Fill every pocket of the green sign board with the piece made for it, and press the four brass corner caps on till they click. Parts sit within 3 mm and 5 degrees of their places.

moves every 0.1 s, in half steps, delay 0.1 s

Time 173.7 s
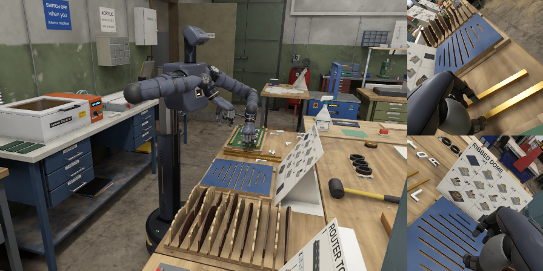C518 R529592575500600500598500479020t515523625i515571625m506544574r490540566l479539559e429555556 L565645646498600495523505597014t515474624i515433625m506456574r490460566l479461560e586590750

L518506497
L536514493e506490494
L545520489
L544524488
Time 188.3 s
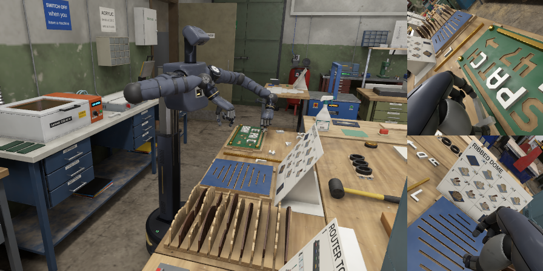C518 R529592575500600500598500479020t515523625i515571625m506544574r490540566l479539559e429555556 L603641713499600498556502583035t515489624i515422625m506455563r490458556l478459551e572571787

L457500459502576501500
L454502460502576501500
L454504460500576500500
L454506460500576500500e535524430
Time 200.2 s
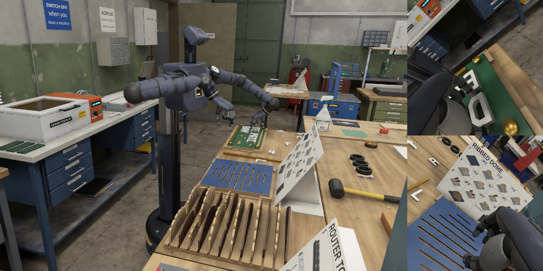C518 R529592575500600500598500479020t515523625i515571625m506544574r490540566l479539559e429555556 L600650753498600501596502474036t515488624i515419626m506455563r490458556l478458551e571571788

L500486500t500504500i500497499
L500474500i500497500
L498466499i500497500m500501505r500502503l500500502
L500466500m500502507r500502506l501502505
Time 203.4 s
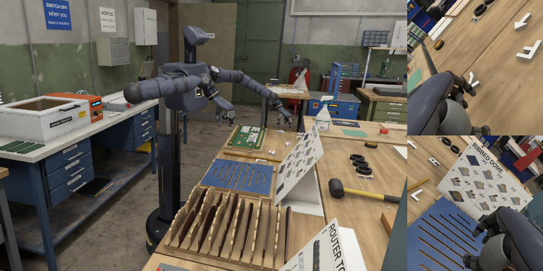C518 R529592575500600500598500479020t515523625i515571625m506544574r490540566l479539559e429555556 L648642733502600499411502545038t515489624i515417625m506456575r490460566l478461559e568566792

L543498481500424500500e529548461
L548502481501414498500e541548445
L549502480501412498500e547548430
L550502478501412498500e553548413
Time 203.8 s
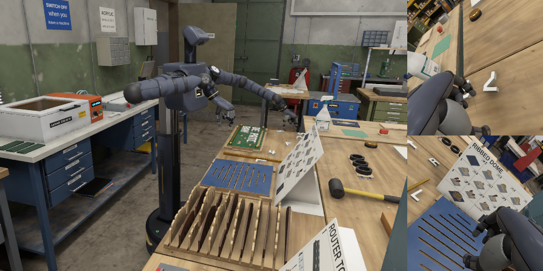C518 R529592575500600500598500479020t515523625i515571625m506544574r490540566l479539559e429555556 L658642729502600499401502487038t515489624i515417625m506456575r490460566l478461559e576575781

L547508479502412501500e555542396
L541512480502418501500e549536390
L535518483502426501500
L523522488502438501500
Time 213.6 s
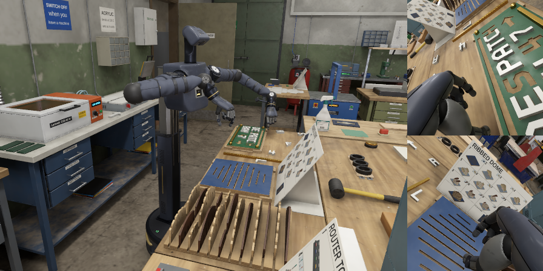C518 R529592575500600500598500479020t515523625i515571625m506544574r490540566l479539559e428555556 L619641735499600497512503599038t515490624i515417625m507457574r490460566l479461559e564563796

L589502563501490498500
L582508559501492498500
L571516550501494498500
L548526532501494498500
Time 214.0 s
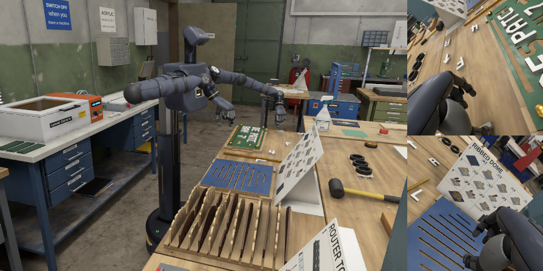C518 R529592575500600500598500479020t515523625i515571625m506544574r490540566l479539559e429555556 L640643750499600497505503600038t515490624i515417625m507457574r490460566l479461559e573572785

L527530518
L511520509503498499500
hold
hold
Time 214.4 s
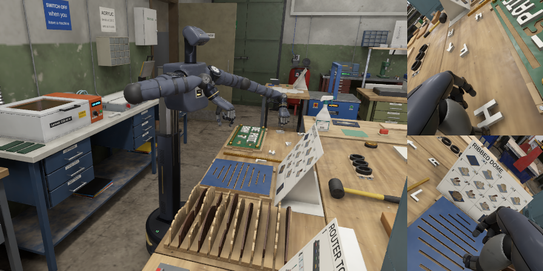C518 R529592575500600500598500479020t515523625i515571625m506544574r490540566l479539559e429555556 L645648754500600497503503600038t515490624i515417625m507457574r490460566l479461559e576575781

hold
L502514501t500495500i500504500
L502528501t500494500i500505500
L500530500i500505500
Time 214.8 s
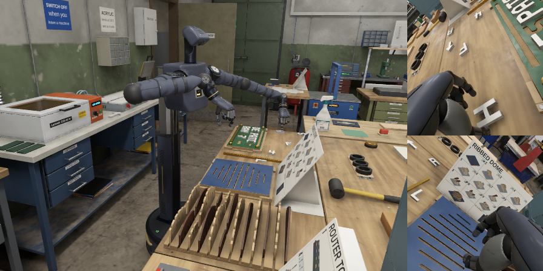C518 R529592575500600500598500479020t515523625i515571625m506544574r490540566l479539559e429555556 L646649754500600498503502600034t515487624i515419625m507457574r490460566l479461559e577577779

L500524500t500496500i500505500
L500518500t500497500i500505500
L500514500t500497500i500505500
L500508500t500497500i500505500
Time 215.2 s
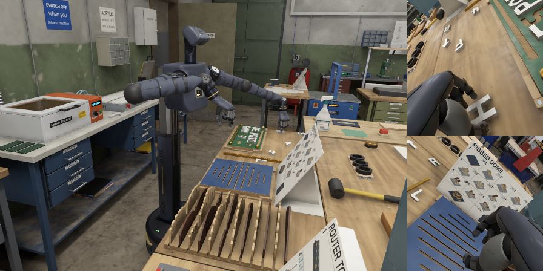C518 R529592575500600500598500479020t515523625i515571625m506544574r490540566l479539559e429555556 L646654754500600498503502600026t515482624i515426626m507457574r490460566l479461559e578579777

Lt500496500i500505500
L500502500t500496500i500506500
Lt501500500i500502500
Lt500496500i500505499m500500499r500500499
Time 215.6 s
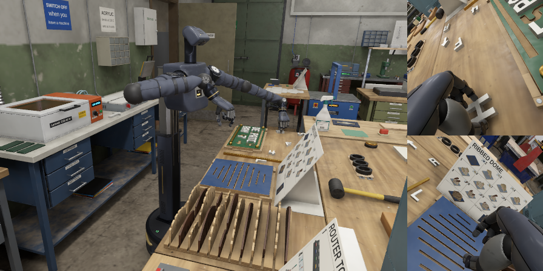C518 R529592575500600500598500479020t515523625i515571625m506544574r490540566l479539559e429555556 L646655754500600498503502600022t515480624i515430626m507457574r490460566l479461559e578580777

Lt501492499i501509498m500500497r500500497l501500497
hold
L500498500t500490498i501510498m500500497r500500497
L500490500m500500497r500500497l501500497
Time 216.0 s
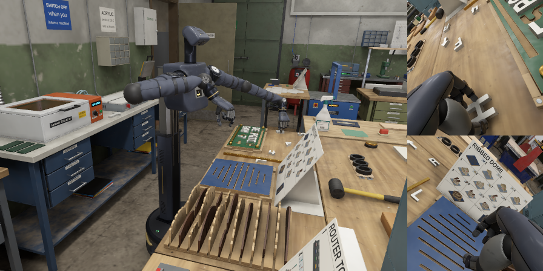C518 R529592575500600500598500479020t515523625i515571625m506544574r490540566l479539559e429555556 L646655754500600498503502600021t515479624i515431626m507457571r490460563l479461557e578580777

L498478499m500500497
L496458495m500500497r500500497e490470525
L489442487500502500500m500500497r500499497l500500498
L469444461500504500500
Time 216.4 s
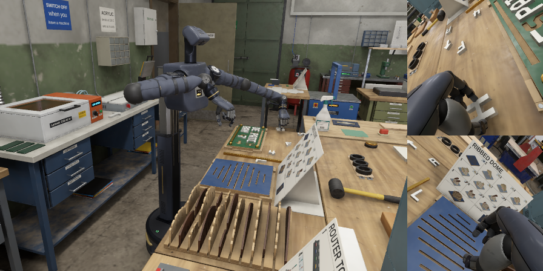C518 R529592575500600500598500479020t515523625i515571625m506544574r490540566l479539559e429555556 L645647753500600498503502600020t515479624i515431626m507457567r490460559l479461554e576574782

L446456437500506500500m500500497r500499498l500499498
L434474423500508500500
L431488416497508501500m500499498r499499498
L430498413497506501500
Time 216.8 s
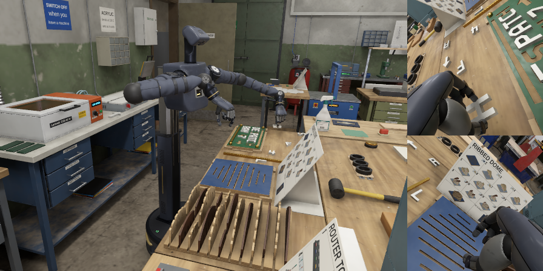C518 R529592575500600500598500479020t515523625i515571625m506544574r490540566l479539559e429555556 L631641737500600498509502600021t515479624i515431626m507456564r490459557l479460552e569568791

L429500415499506502500m500499499r499499499l500499499
L429500415499506502500
L431500416500506500500e503494499
L429500415500506500500
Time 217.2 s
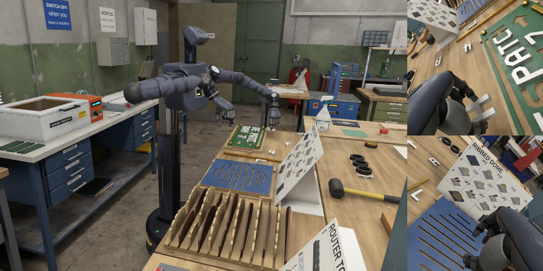C518 R529592575500600500598500479020t515523625i515571625m506544574r490540566l479539559e429555556 L616641719500600498513502599021t515479624i515431626m507455563r490458556l478459551e568567792

L430498413497508501500
L429500415497508501500
L431500416500506500500
L431500416500506500500
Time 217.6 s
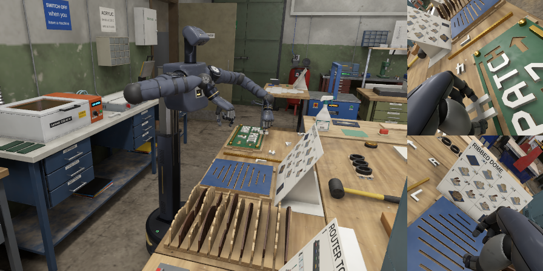C518 R529592575500600500598500479020t515523625i515571625m506544574r490540566l479539559e429555555 L601641700500600498518502598021t515479624i515431626m507455563r490458556l478459551e571569789

L430500413500506500500
L430502413500506500500
L432502417497506501500e532522452
L440510428497506501500e529524450
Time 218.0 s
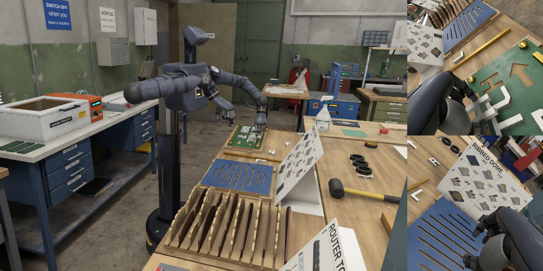C518 R529592575500600500598500479020t515523625i515571625m506544574r490540566l479539559e429555555 L586641681499600498523502597021t515479624i515431626m507455563r490458556l478459551e577575780

L452516443500506500500
L468524463500504500500
L483524481
L492516493
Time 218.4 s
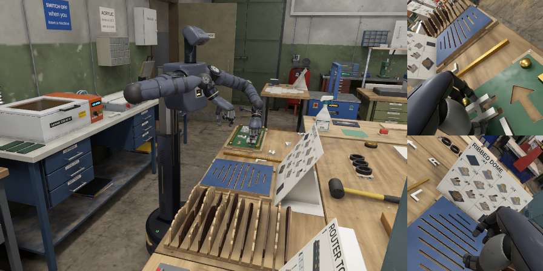C518 R529592575500600500598500479020t515523625i515571625m506544574r490540566l479539559e429555556 L578645672499600498526502597021t515479624i515431626m507455563r490458556l478459551e580579773

hold
hold
hold
L500504500500502500500
L500508500
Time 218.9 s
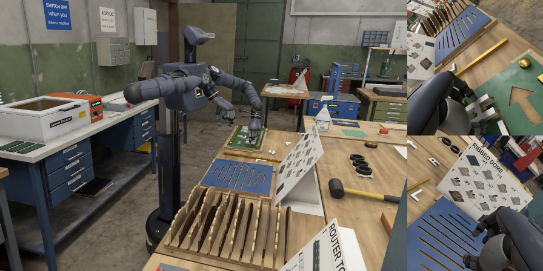C518 R529592575500600500598500479020t515523625i515571625m506544574r490540566l479539559e429555556 L578647672499600498526502597021t515479624i515431626m507455563r490458556l478459551e580581772

L500510500500502500500
L500510500
L498510499
L498510499
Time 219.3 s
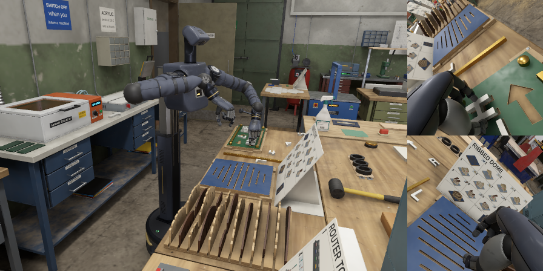C518 R529592575500600500598500479020t515523625i515571625m506544574r490540566l479539559e429555556 L578649672499600498527502596021t515479624i515431626m507455563r490458556l478459551e580582772

L500506500
hold
hold
L500502500t500493499i501507499r500499500l500499500
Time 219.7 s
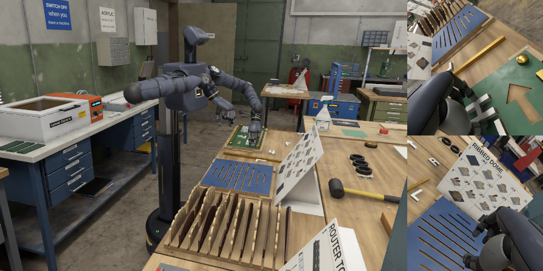C518 R529592575500600500598500479020t515523625i515571625m506544574r490540566l479539559e429555556 L578650672499600498527502596021t515479624i515431626m507455563r490458556l478459551e580582772

Lt500498500i501503500l500499500
Lt500501500i500499500r500501500l500501500
L502498501t500502500i500498500r500501500l500501500
L502488501t500504500i500497500
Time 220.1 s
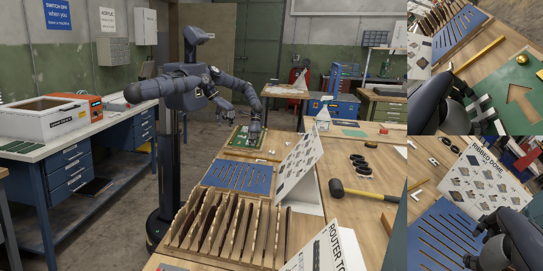C518 R529592575500600500598500479020t515523625i515571625m506544574r490540566l479539559e429555556 L578650672499600498527502596023t515480624i515429626m507455563r490458556l478459551e580582772

L500474500t500504500i500496500
L500466500t500504500i500493499m500501505r500500503l500500503
L497466501t500502500m500502507r500501503l501501503
L500478500i500497500m500502507r500501507l501501506
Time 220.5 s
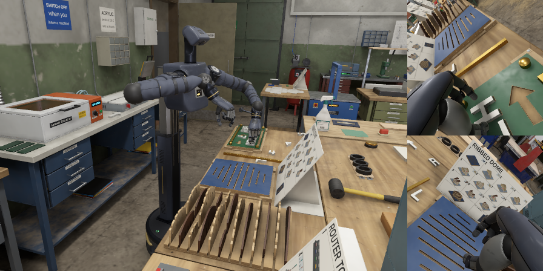C518 R529592575500600500598500479020t515523625i515571625m506544574r490540566l479539559e429555556 L578645672499600498527502596029t515484624i515424626m507456564r490458557l478459552e580580772

L500492500m499500506
Lm499499504r500500504
Lm500499503r500500502l500500502
L503500502t500504500i500496500r500500502
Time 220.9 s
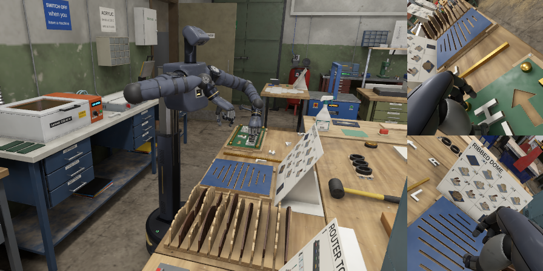C518 R529592575500600500598500479020t515523625i515571625m506544574r490540566l479539559e429555556 L578643672499600498527502596031t514485624i515421626m506457573r490459564l478460558e580579773

L520500514500492500500t500512500i500488500m500500501
L540500527500482500500t500513500i500487500
L561500542500472500500l501501501
L579500555500466500500
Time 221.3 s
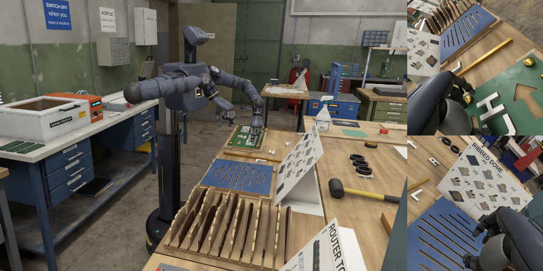C518 R529592575500600500598500479020t515523625i515571625m506544574r490540566l479539559e429555556 L584643676500600498518502598049t514496624i515409626m506457574r490459566l478460559e578577778

L593498563500460500500
L600498567500456500500
L602500568500456500500
L602500568500456500500e488476521
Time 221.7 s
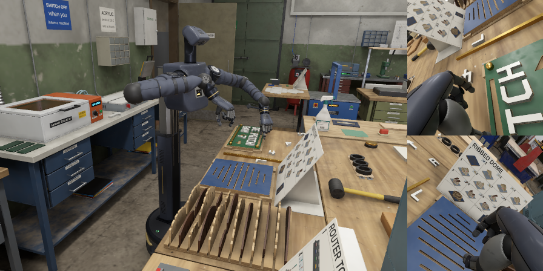C518 R529592575500600500598500479020t515523625i515571625m506544574r490540566l479539559e429555556 L604642690500600498487502599052t515499624i515408626m506457574r490459566l479461560e573572785

L602500568500456500500
L602498568501456498500
L601500570501456498500
L602500568500456500500
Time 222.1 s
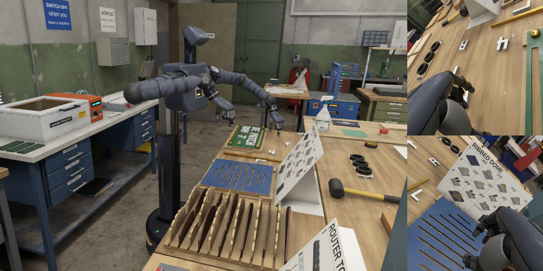C518 R529592575500600500598500479020t515523625i515571625m506544574r490540566l479539559e429555556 L627642705500600498456502590052t515499624i515408626m506457574r490459566l479461560e572569788

L602498568500456500500
L600498567501456498500
L600500567501456498500
L603498566501456498500
